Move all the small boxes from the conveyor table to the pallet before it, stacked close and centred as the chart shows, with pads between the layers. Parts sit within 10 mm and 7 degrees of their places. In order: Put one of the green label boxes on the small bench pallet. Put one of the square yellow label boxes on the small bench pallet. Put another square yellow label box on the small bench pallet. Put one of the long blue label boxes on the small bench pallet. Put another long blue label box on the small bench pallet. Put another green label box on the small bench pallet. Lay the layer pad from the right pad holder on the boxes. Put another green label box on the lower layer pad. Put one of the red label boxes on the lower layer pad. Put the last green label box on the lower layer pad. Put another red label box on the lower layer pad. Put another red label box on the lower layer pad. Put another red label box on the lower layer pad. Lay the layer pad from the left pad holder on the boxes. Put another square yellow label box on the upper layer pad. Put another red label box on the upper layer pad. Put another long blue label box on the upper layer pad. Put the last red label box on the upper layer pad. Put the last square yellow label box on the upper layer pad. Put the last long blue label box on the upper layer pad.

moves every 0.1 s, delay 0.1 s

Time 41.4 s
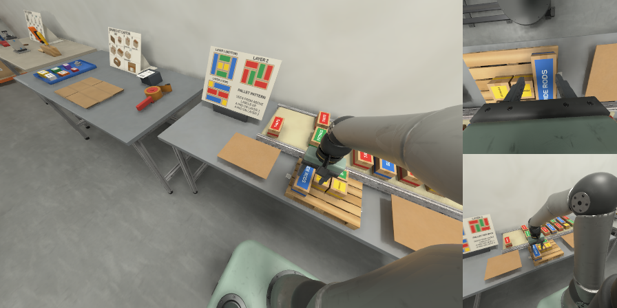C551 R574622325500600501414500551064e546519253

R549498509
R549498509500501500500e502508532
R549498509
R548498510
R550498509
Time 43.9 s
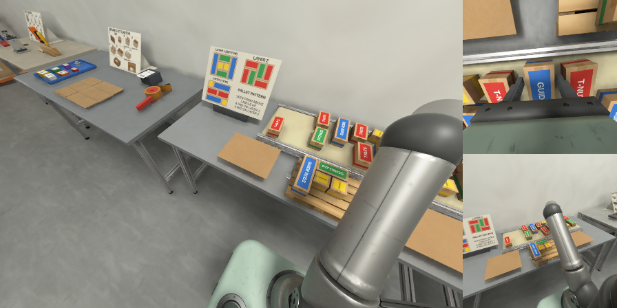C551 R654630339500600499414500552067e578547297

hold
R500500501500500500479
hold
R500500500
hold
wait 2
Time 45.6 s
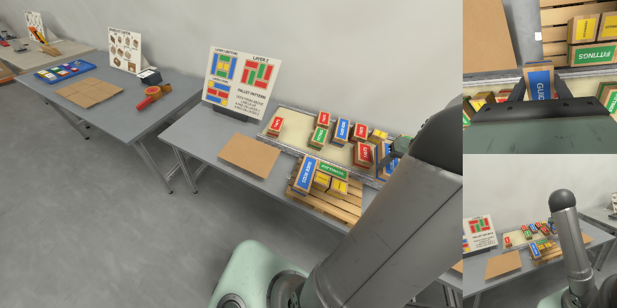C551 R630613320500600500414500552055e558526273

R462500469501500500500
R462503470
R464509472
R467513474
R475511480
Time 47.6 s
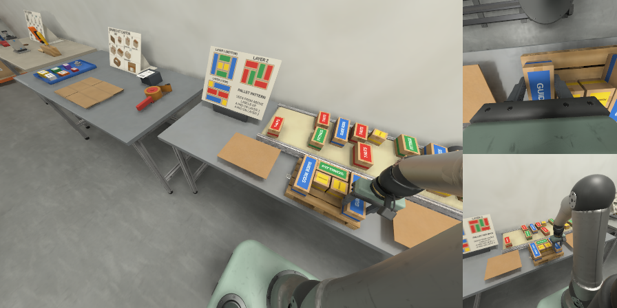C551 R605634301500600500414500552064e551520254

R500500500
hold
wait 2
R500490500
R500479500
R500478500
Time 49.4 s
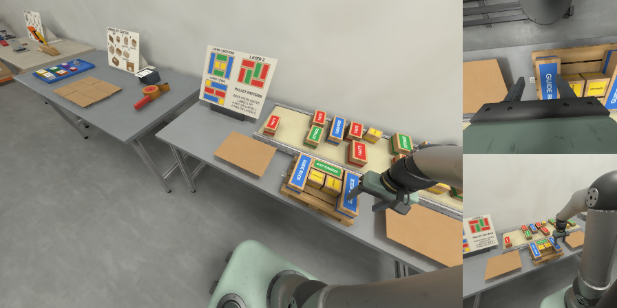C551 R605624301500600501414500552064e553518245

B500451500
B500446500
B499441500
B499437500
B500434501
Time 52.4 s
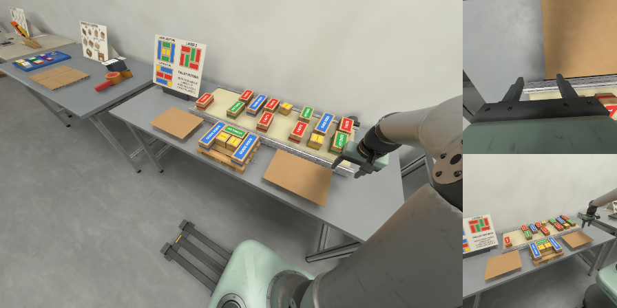C551 R603621337506599511414500551068e550523267

R498495555506500497500
R497495555505500497500
R497496555505500497500
R497496555506500497500e496516532
R497497555506500497500
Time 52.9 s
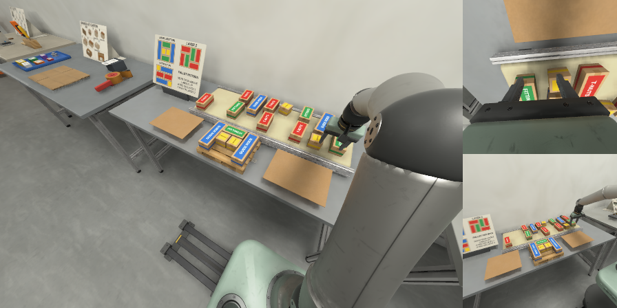C551 R602619368512597520414500551068e549530285

R497498555505500497500
R498499555505499497500
R498500555506499497500
R498500555506500497500
R498499555506500497500
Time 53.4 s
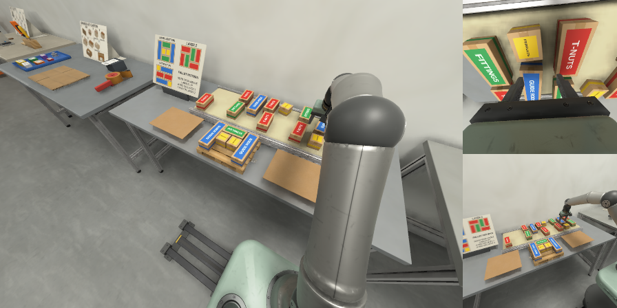C551 R600618399516594529414499551068e550544303

R498500555505500496500
R498500551505500497500
R499502540505500498500
R501502525503500498500
R500501513502500499500
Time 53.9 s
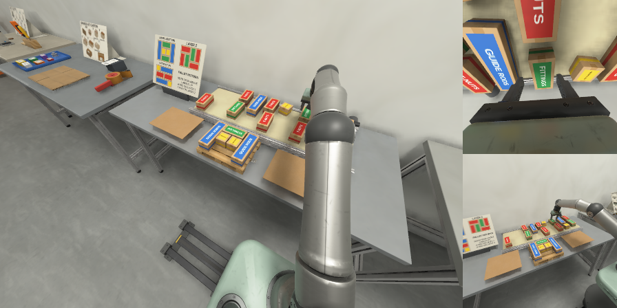C551 R599619422521591536414500551068e553563317

R501500505
R501499501
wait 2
R500500500
R500501500
R501506503
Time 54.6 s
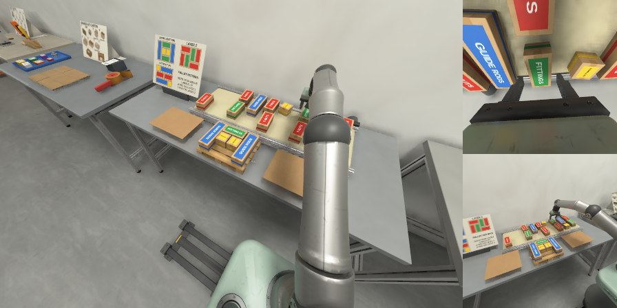C551 R599619424521591537414500551068e554563318

R503512505
R504517506
R504517507
R503515506
R502511504
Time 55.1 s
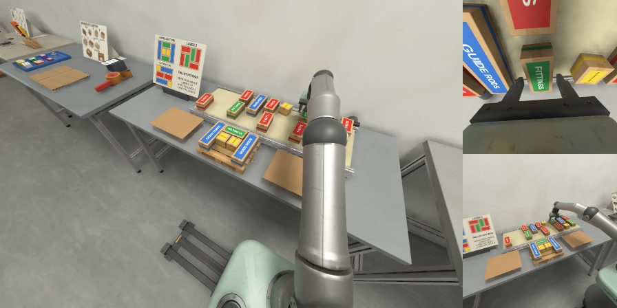C551 R601627427521591537414500551068e556570321

R501505503500500499500
R501502501
hold
R500499500500500500478
hold
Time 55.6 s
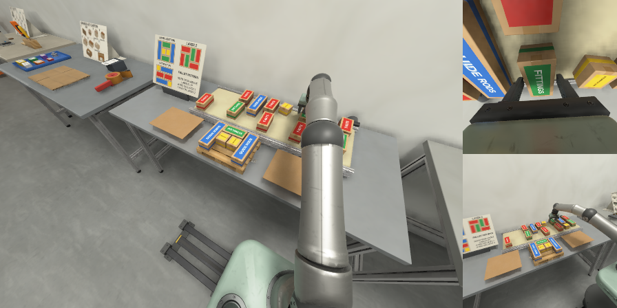C551 R601629428522591536414500551068e556571322

hold
hold
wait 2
R499488500500499500500
R497476498500498500500
R486467492500495500500
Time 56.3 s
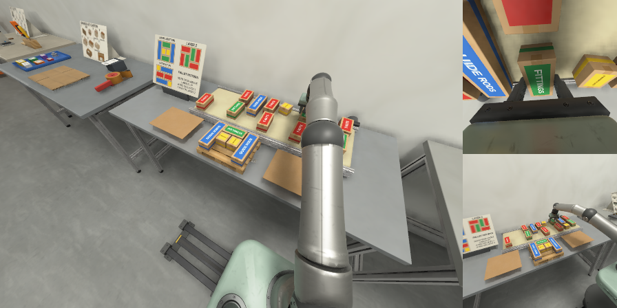C551 R601625428521591537413500550055e556570321

R474466487500490500500
R462474481500486500500e478460476
R456488478500483500500e476460472
R453496476500482500500
R454498475499482500500
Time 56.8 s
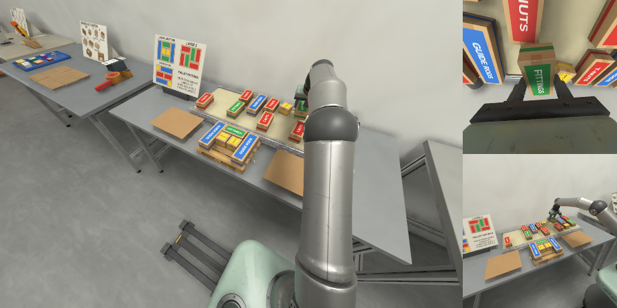C551 R582613419512590542404500527055e546548307

R453499476499482501500
R452499476499482501500
R453500475500482500500
R453500476500482500500
R454499476499482500500
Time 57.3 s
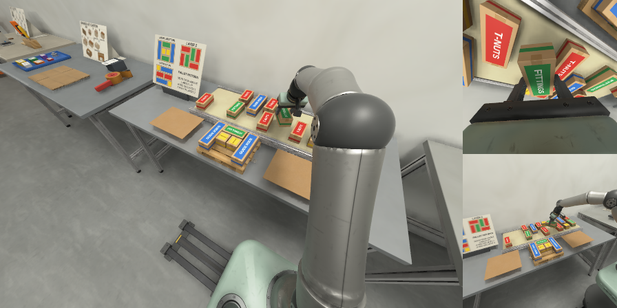C551 R556613405497590543400500492055e541535293

R454500475499482500500
R453500475500482501500
R453500475500482501500
R454502475499482500500
R453504475499482500500
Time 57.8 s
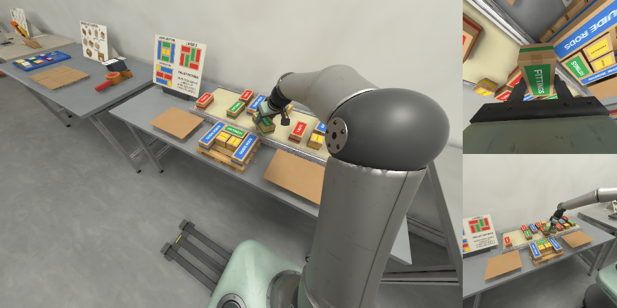C551 R529613391482590539409500458055e539529282

R454505475500482500500
R454505474500482500500e492495490
R453506474500482500500
R453507475500482501500
R455506475500482501500
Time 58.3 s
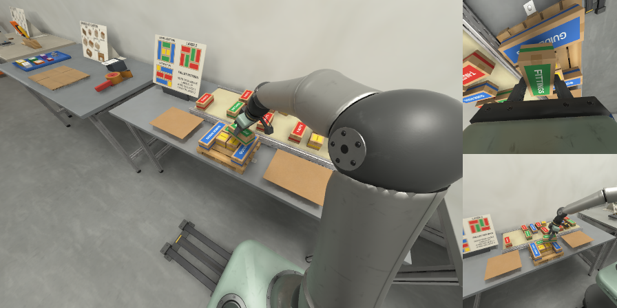C551 R503616377470591530429500429055e536527277

R458505476499483500500
R467504481499487500500
R479503488500492500500
R490501494500496500500
hold
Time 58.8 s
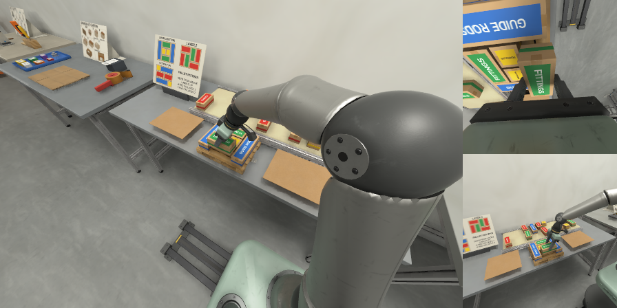C551 R485619367464591522449500414055e534527277

R500499500
hold
R500501500
R500509500
R500518501
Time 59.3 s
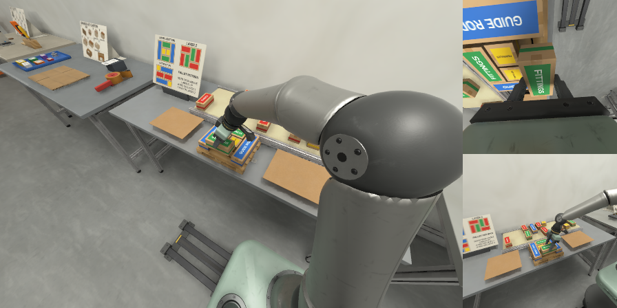C551 R485620367464591521449500414055e533527278

R500525501
R500528500501501501500
R500522500
R501514500500500500500
hold
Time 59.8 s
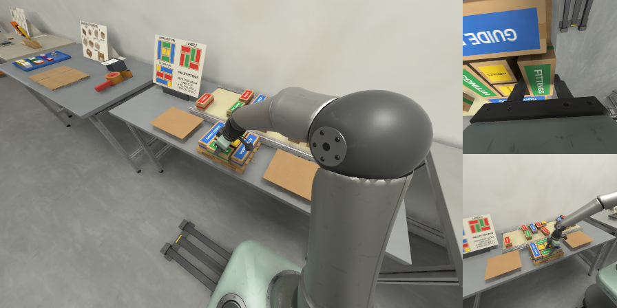C551 R485633367463590522448500414055e533530283

R500502500500500500510
R500500500500500500505
R500500500
hold
hold
hold
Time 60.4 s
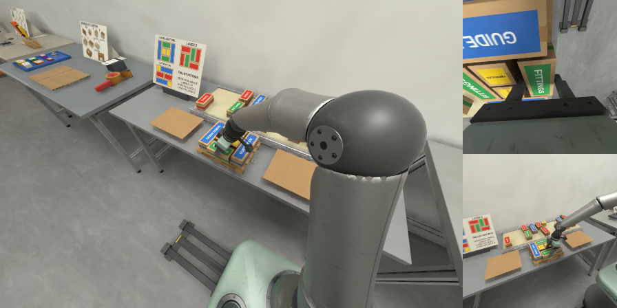C551 R485633367463590522448500414060e533530283

R500499500501500496500
R501499500501501491500
R500498499501501486500
R501498499501501483500
R501497499502502481500
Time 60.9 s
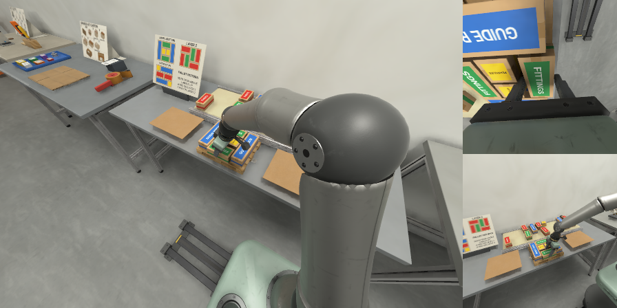C551 R485632367482595524449511415060e525530281

R501497499502503481500
R500497499502503482500
R501498499502503483500
R502498502501502488500
R504499506501502494500e488505501
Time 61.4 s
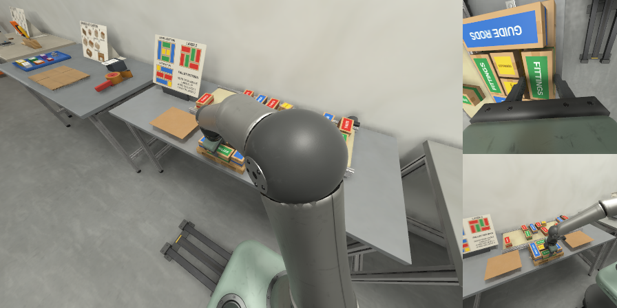C551 R486631367513595527451530418060e513533279

R506500507500501497500
R504500506
R503501505500500500500
hold
hold
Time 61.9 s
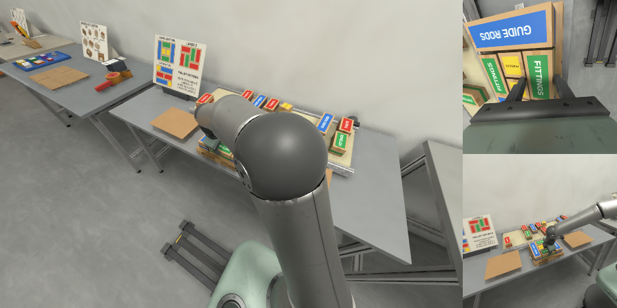C551 R487631369516595527451531419060e511534280

hold
R499487499
R500476496501500499500
R508476491503502496500
R518483486506505492500
R524490482509507489500
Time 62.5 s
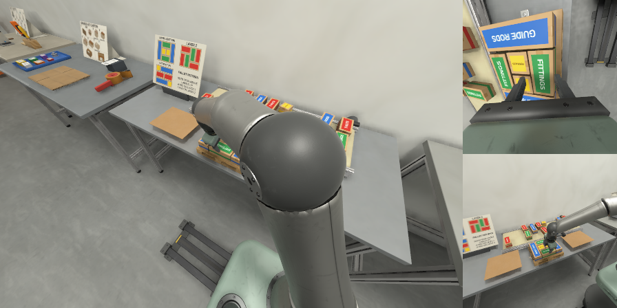C551 R490622366520593530450536421060e513530273

R527494479510508488472
R529496478510508487500
R529497477511508486500
R529497477511508486500
R529497477511508487500
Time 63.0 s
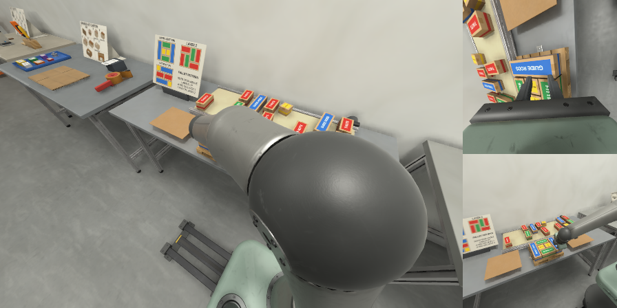C551 R505619354546578542452562438032e513526260

R529499477510508487500
R528501476510508486500
R528504476511509486500e486504492
R528506476511509486500e482506495
R528506476510508487500e483507500
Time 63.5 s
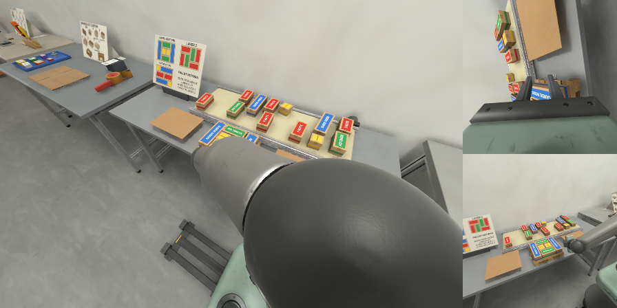C551 R521620341570553547462584461032e509526255

R528507476510508487500e484507505
R528507475510508487500e480511507
R528507475510509487500e475514507
R526507474511509487500
R526509475511508487500
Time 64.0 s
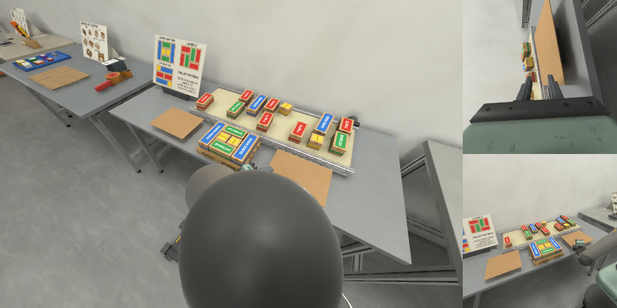C551 R537624327587524542481597484032e496533259

R525520476510508487500
R523530478509507489500
R515529485505505493500
R507522493502503497500
R501513498
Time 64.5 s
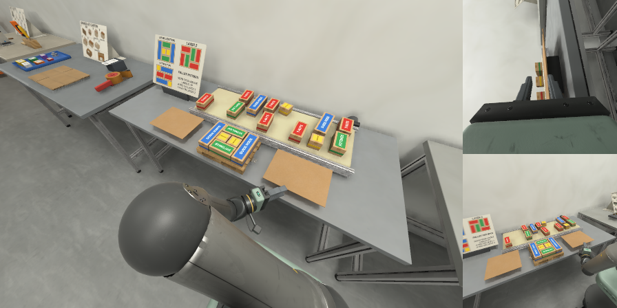C551 R548636316594500533500600500032e475553267

hold
hold
R500500500
R502500501
R507500503
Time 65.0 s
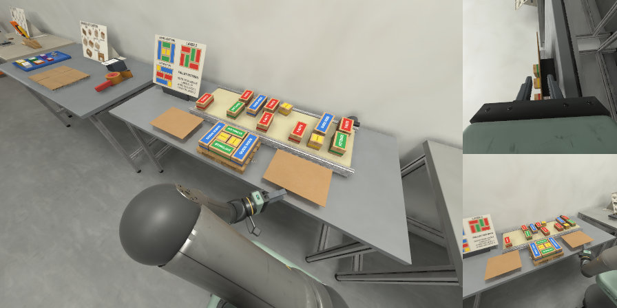C551 R549638316594500533500600500032e475554268

R514500505
R519500507
R520501507
R517501506
R512500504
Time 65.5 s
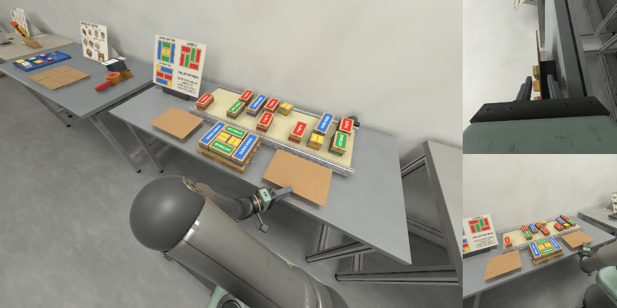C551 R557638319595500533500600500032e476556273

R506500502
R502500501
hold
R500500500500500500468
hold
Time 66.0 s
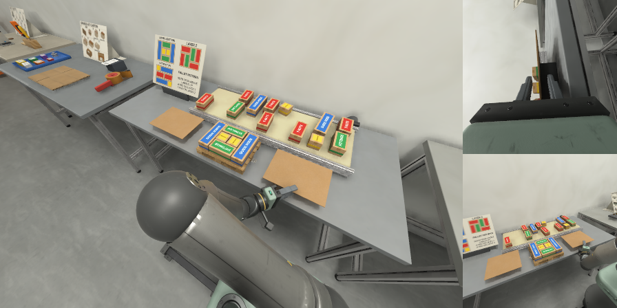C551 R560638320595500533500600500027e476556274

hold
hold
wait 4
R499500500
hold
hold
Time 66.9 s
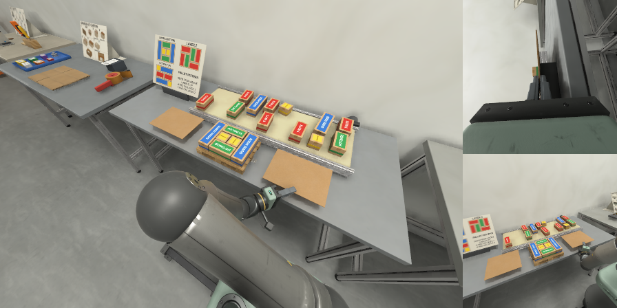C551 R560638320595500533500600500002e476556274

hold
R498489502e505489491
R493477504
R479476511
R464480519
R456484523
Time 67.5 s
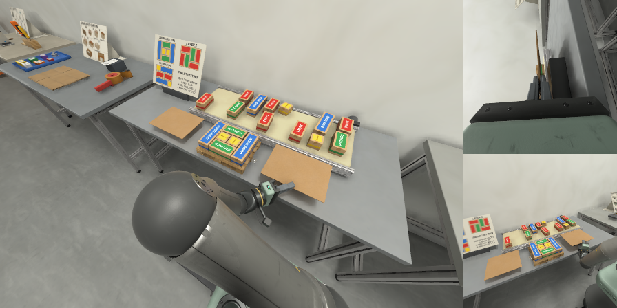C551 R553629324595501533499600500002e482547268

R454488524
R453491525
R453493525
R454495525
R454496525
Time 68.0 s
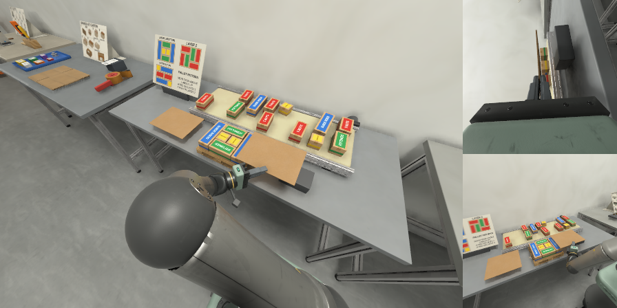C551 R526624337595500532500600500002e479550268

R453497525e485518505
R453498525e484521506
R453498525
R454498526
R454498525
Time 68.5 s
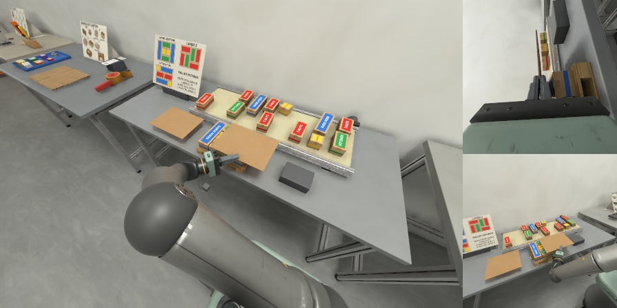C551 R500622352595500532500600500002e471562273

R458499523
R472507515
R488514507
R497511503
hold
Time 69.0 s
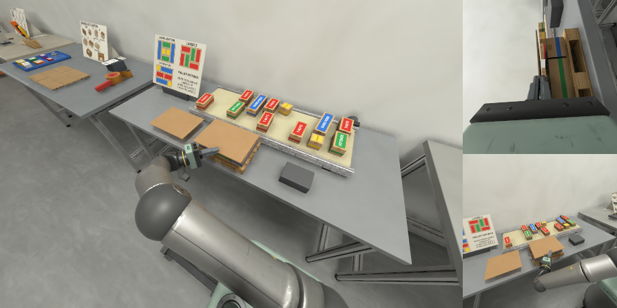C551 R484626360595500532500600500002e467573278

hold
hold
R500504500
R500507500
R500508500
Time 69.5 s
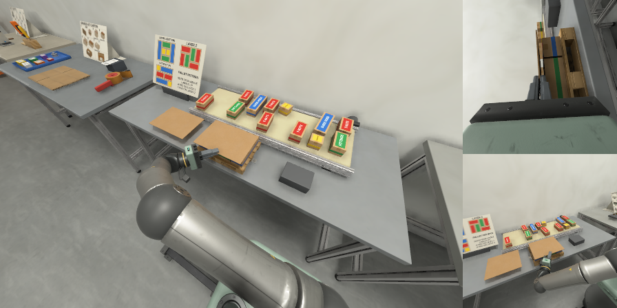C551 R484627360595500533500600500002e467574278

R501507500
hold
R500501500500499500540
R500500500500499500540
R500500500500500500537
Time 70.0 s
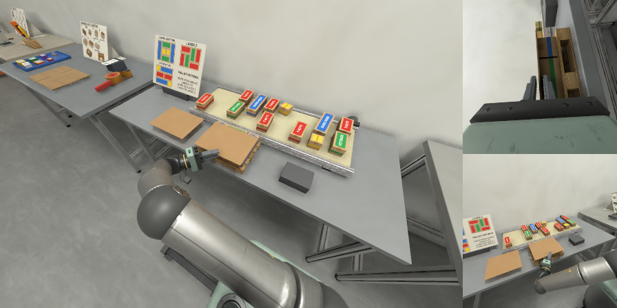C551 R485629360594500534500600500042e466575278

hold
hold
hold
R495496491
R490491484
R490488484
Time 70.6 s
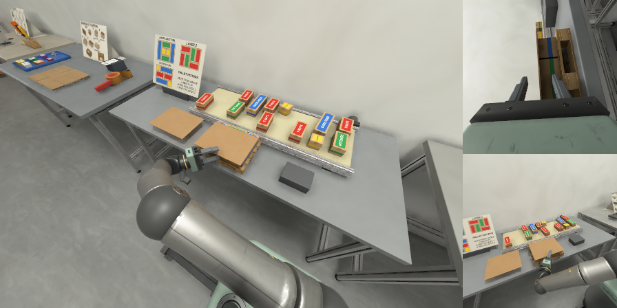C551 R483628357594500533500600500050e466573276

R493488488
R496488494
R501490501
R505494508
R507498512
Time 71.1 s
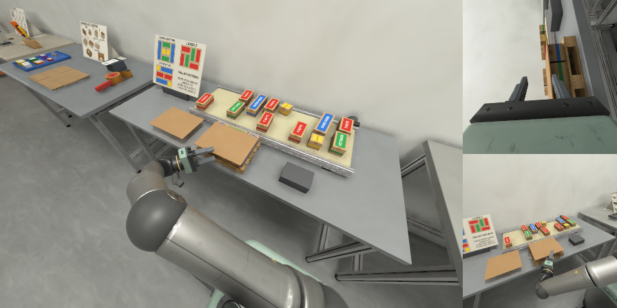C551 R481622354594500533500600500050e467569274

R508501514
R507501512
R504500507
hold
hold
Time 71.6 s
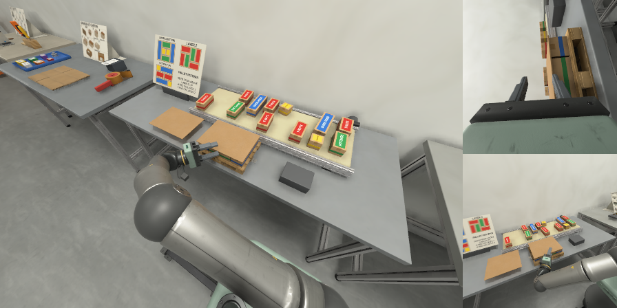C551 R484622360594500533500600500050e468571277

hold
R498491497
R499480494500500501500
R510473497501502504500
R524473502501504508500
R538484504501505512500
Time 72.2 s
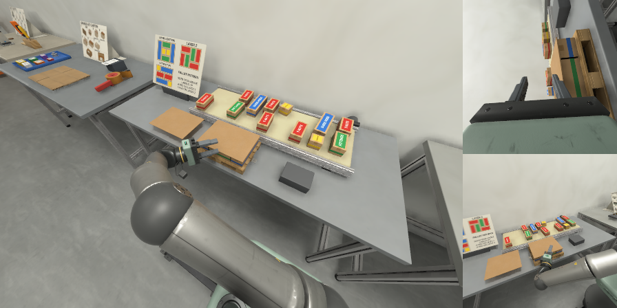C551 R487613359595504531496600501050e473561275

R547496504501506515518
R550502505501507516500
R550503505502507516500
R549503505502506516500
R549503505501506516500
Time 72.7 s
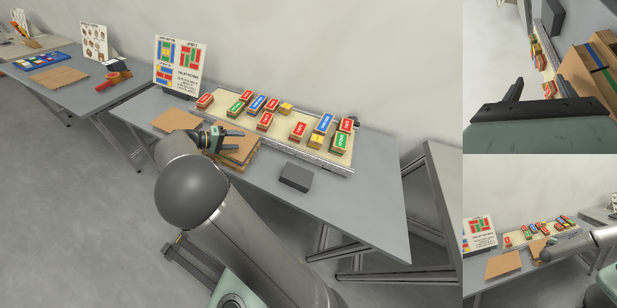C551 R516612361592533520465593507068e490545277

R549503506501507516500
R549503506501507516500
R549503505502507516500
R549503505502507516500
R548503506501506516500
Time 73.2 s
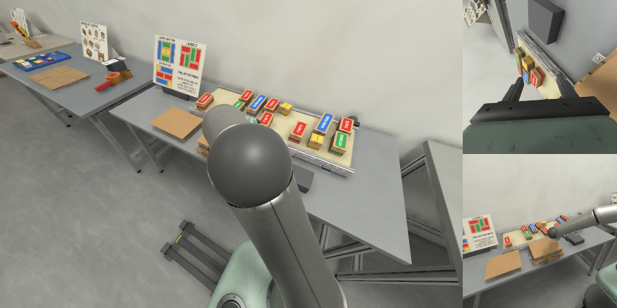C551 R541613364581557510442580515068e508535280

R547502506501506516500
R547502506502507516500e528493505
R548502506502507516500
R547502506502506516500
R548502506502506516500
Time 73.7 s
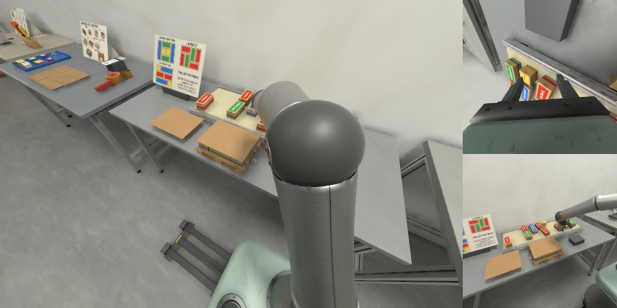C551 R568615367561579503423558526068e525532283

R547502506501506516500
R547502506501507516500
R546502506502507516500
R547503507502506516500
R547504507502506516500
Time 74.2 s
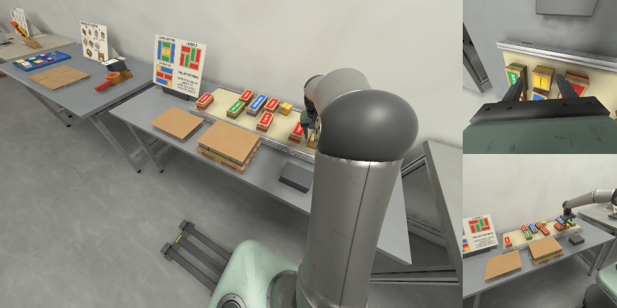C551 R595616371533594499413531538068e545535292

R546506507502507516500
R545507506502507516500
R542508506501506514500
R532506505501504511500
R520505503501503507500
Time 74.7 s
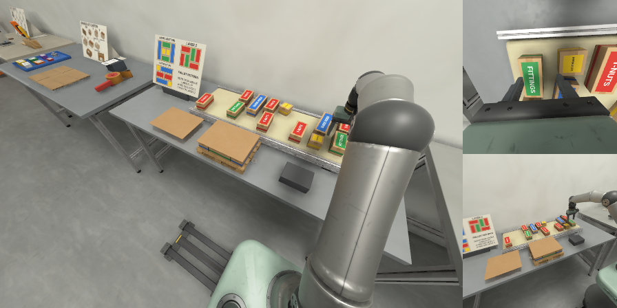C551 R619619374505600499413505549068e567547301

R510502501501502503500
R503501501
hold
hold
R500511500
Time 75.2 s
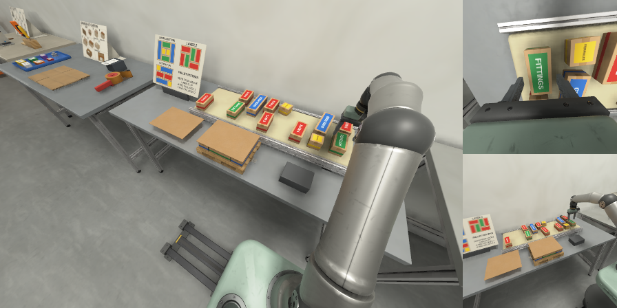C551 R623620375500600500414500551068e570549302

R501521500
R500523500
R500518499
R500509500
R500503500
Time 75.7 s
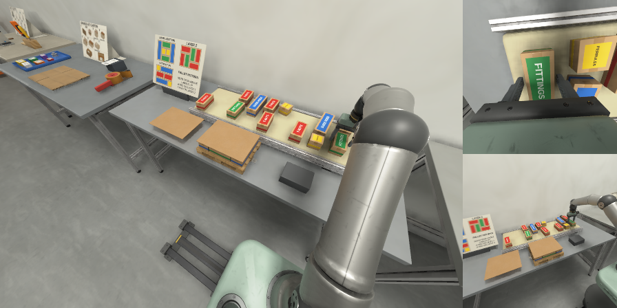C551 R623630375500600500414500551068e570550304

hold
R500500500500500500478
hold
hold
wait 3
R499488500
